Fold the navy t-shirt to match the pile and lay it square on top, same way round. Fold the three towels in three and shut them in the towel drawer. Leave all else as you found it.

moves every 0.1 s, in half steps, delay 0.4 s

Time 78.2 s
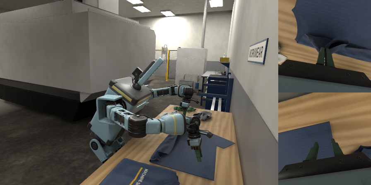C512 R587648473527596488459500409042e498595458 L592633601492600504459500409004e586589673

L437486520505500509500
L448488515505500511500
L462492511503500510500
L477494507503500508500
L496500501502500502500
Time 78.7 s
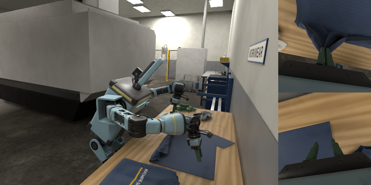C512 R587648473527596488459500409042e498595458 L571626608485599507459500409004e583586678

L517506496499500496500
L536510490497500494500
L550514488497500494500e501500496
L563518484497500494500
L569520483497500494500
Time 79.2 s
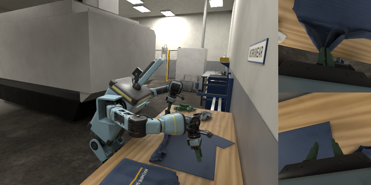C512 R587648473527596488459500409042e498595458 L562624610479597510459500409004e583586679

L571524481497500494500
L571528481497500492500
L565528482497500492500
L559528483495500493500
L550530486495500493500
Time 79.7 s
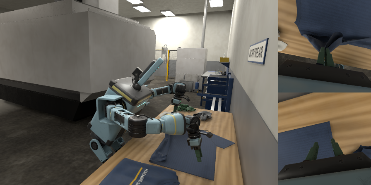C512 R587648473527596488459500409042e498595458 L576629607485599507459500409004e584587678

L544536487497500494500
L540540487499500494500
L540544487499500494500e506512487
L538548487497500494500e503510492
L538550489
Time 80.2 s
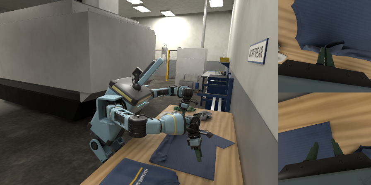C512 R587648473527596488459500409042e498595458 L594637602491600504459500409004e586592675

L536556488497500496500
L534562488497500494500
L532562490
L527558491499500496500
L515538494499500496500
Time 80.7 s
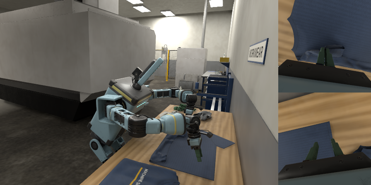C512 R587648473527596488459500409042e498595458 L604649599496600502459500409004e587596671

hold
hold
L500498500
L502502498
L509510495500500502500
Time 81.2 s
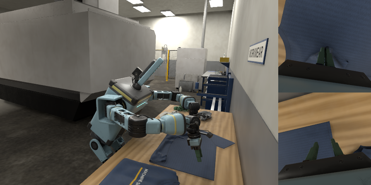C512 R587648473527596488459500409042e498595458 L612664597499600500459500409004e588603668

L517520492501500504500
L515520492503500506500
L511514495503500506511
L506508499
hold
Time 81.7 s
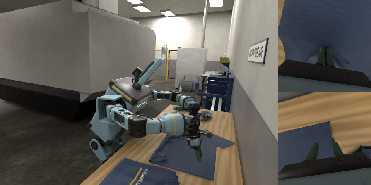C512 R587648473527596488459500409042e498595458 L612665596500600500459500409004e588603668

hold
L500498500500500500515
hold
L500500500
hold
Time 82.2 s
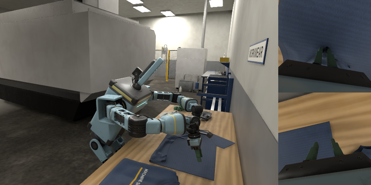C512 R587648473527596488459500409042e498595458 L615669595496600502459500409015e589605664

L500496498500500500503
L506478497498500498500
L513458494499500496503
L521442491497500494500e502470496
L530436486497500494500e503466492
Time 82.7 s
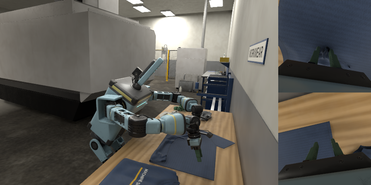C512 R587648473527596488459500409042e498595458 L615669595496600502459500409033e589605664

L540446483494500487500e503474490
L549460476490500481503e504482488
L562464472489500476500
L569470468489500474500
L571476469489500474500
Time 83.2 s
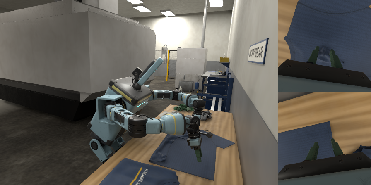C512 R587648473527596488459500409042e498595458 L621656592501600499459500409036e589599663

L569486468491500477500
L562494470491500479500
L558502471490500481503
L554508473490500481500e503506480
L552514474492500481500e500506482
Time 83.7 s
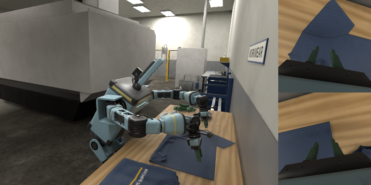C512 R587648473527596488459500409042e498595458 L639647585523597490459500409039e590596658

L552518474492500481500
L550526474490500481500
L547534476490500481500
L543536479492500483500
L524524485495500489500
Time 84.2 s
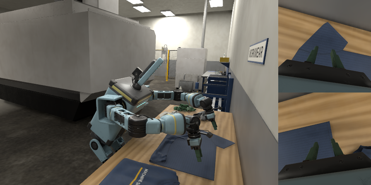C512 R587648473527596488459500409042e498595458 L654649577540590482459500409042e591598651

L507510495
hold
hold
R518520486502500502497 L519510492498500498500
R536538470501500504496 L537522483497500494497
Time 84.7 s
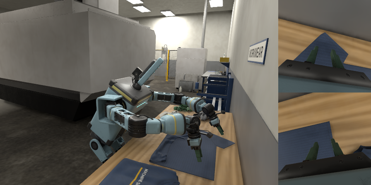C512 R587648473527596488459500409042e498595458 L664655572551583477459500409042e591604646

R543546467501500506500 L541528479497500494500
R538542471503500506500 L537524483497500494500
R531536476503500504500 L532520486497500492500
R527532479501500504496 L528520487497500492500
R520530484501500506500 L522520489497500492500
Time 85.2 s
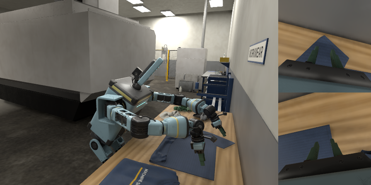C512 R592653469524596489459500409038e501597460 L669659569554581476459500409039e591606642

R513528490501500506500 L517518492497500494500
R509524495 L513520494497500496500
R504522497 L511518495
R504520499 L506516497
R504518499 L504516497
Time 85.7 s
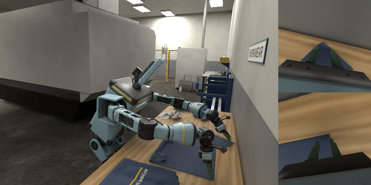C512 R599663463518598492459500409034e511603468 L677664566559576473459500409039e590610633

R502514498 L504516499
R500512498 L502514498
R500510500e502498500 L502508500500500500497
L502504500500500500496
hold
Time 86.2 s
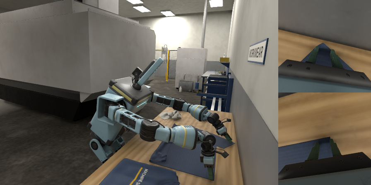C512 R601668463518598492459500409034e514606471 L679669565560575473459500409039e588613628

L502504500502500500503
hold
hold
R500510500500500500495 L500504500500500502494
hold
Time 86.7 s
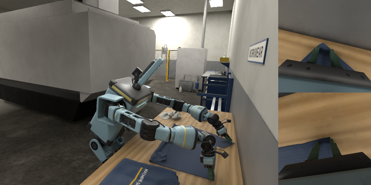C512 R601669463518598492459500409034e514605471 L680670565560575472459500409035e588614627

R500510500 L502506500
hold
R500510500502500502496 L502504500500500500495
R502510502
R502510502500500500495 L502506500500500500495
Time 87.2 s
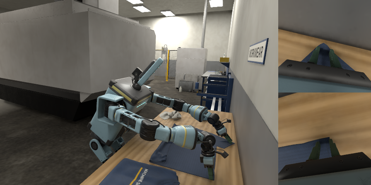C512 R601669463519598491459500409030e514605471 L680670565560575472459500409032e588614627

R501510504 Le501494496
R501510504500500500495 L500506500502498500495
R503510506
R503510506500500500496 L500506502500500502495
R503510508
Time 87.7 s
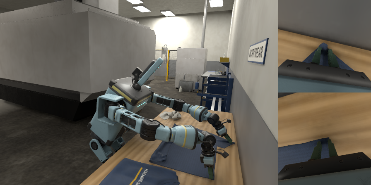C512 R601668463518598492459500409022e515605471 L680670565560575472458500409022e588614627

R503510508502500502493 L502506502502500500494
R505510509502500502493 L502506500502500500494
R505510509500500500495
hold
hold
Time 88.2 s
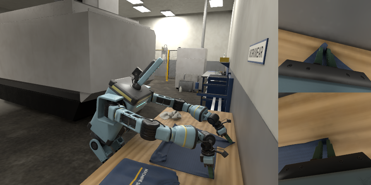C512 R601669464519598491458500409007e515605471 L680670565560575472459499409006e588613627

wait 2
R500506502 L498500502
R500502502500500498500 L496490503502500502500
R498494504499500496500 L496476503
R494486503499500496500 L492460503500500502495
R494476501499500496500 L487450504
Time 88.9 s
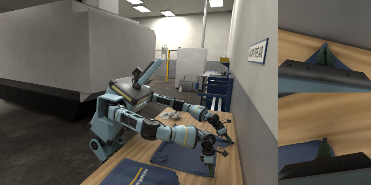C512 R602669465518598491458500409000e516605472 L680670565561575473459500409004e588613626

R494474501499500496500 L487448506502500502500
R498484504 L492468503
L496490499
hold
hold
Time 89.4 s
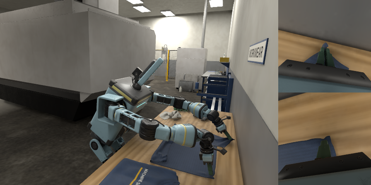C512 R601666466521597490458500409000e513604469 L678662566559576473459500409004e590609632

hold
hold
hold
hold
R502502502501500504522
R505502507505500511540
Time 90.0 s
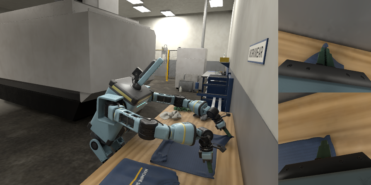C512 R601663466522597490459500409000e512603468 L676658566559577473459500409003e590607634

R505504507506500513540
R503506506505500511526
R502510502
R500510500502500502500
R500514500
R500516500
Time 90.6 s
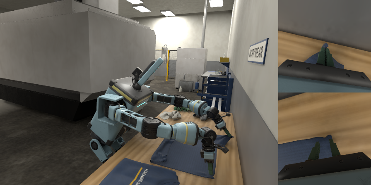C512 R602664468515599493459500409039e516603472 L676658566559577473459500409003e590607634

R500520500
R500518498
R500512500
R500510500
hold
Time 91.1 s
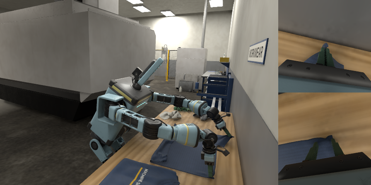C512 R602668468514599494459501409044e518605474 L676658566559577473459500409003e590607634

hold
R500510500500500500494
hold
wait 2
R500510500500500500495
hold
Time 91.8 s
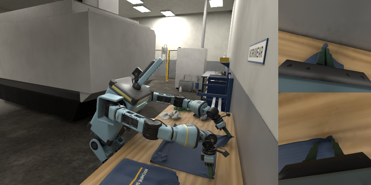C512 R602669468514599494458500409038e518606475 L676658566559577473459500409003e590607634

hold
R500510500
R500510500500500502495
R502510502
hold
hold
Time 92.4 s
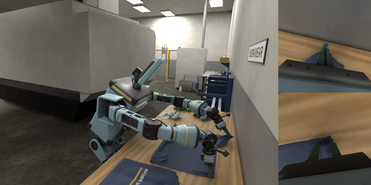C512 R602669468514599494458500409033e518606475 L676658566559577473459500409003e590607634

R500510502500500500494
hold
R500510502500500500495
hold
R502510502500498500495
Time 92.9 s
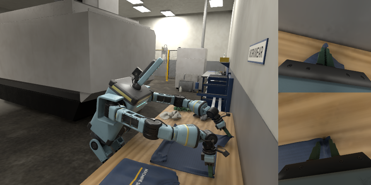C512 R602669468513599494458500409023e518606475 L676658566559577473459500409003e590607634

hold
R501510504500500500493
R501510504500500500493
R501510504
hold
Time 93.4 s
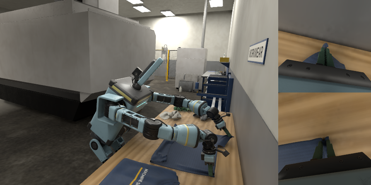C512 R602669468514599494459500409014e518606475 L676658566559577473459500409003e590607634

hold
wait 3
R493498505500500498500 L487482504501500504500
R487486508499500496500e477484473 L472464511503500506500
R483476508497500494500 L464456516505500509500
R481472508499500494500 L460460515505500509500
